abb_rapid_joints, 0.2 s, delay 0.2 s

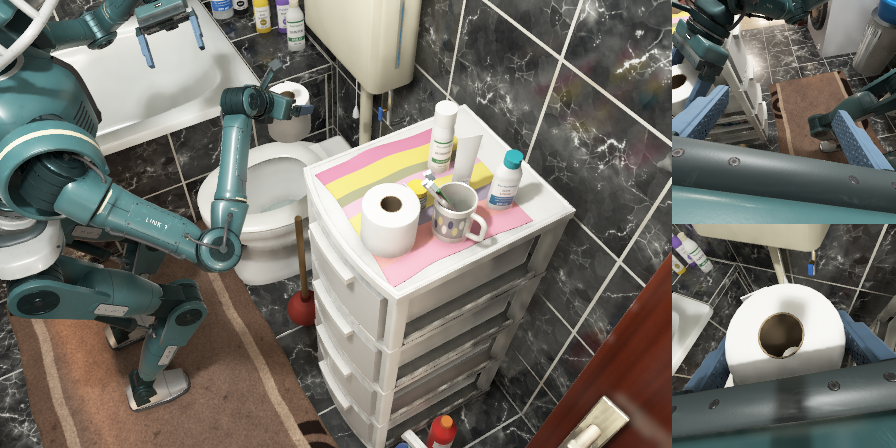R joints 47 31 -41 112 -140 71 22, 563 -79 940, 69 43 -59, 53 -85 0, 100. L joints 49 40 -24 118 -68 84 -47, 367 77 1047, -12 -86 -49, -93 27 -25, 110. Torso joints 315. Camera 147 -1082 1844, 29 55 -78, 88 -48 -1
T_ROB_R: MoveAbsJ [47.1,30.7,-40.9,111.7,-140.5,70.9,21.7], vmax, fine, tool0;
T_ROB_R: g_MoveTo 100.1;
T_ROB_L: MoveAbsJ [49.5,40.1,-24.5,118.1,-68.0,83.8,-47.1], vmax, fine, tool0;
T_ROB_L: g_MoveTo 110.0;
Set_torso [314.8];

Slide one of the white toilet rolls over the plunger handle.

T_ROB_R: MoveAbsJ [47.6,30.6,-40.6,111.7,-140.2,71.6,21.7], vmax, fine, tool0;
T_ROB_R: g_MoveTo 99.3;
T_ROB_L: MoveAbsJ [50.2,40.0,-24.4,118.0,-67.7,84.0,-46.6], vmax, fine, tool0;
Set_torso [274.1];
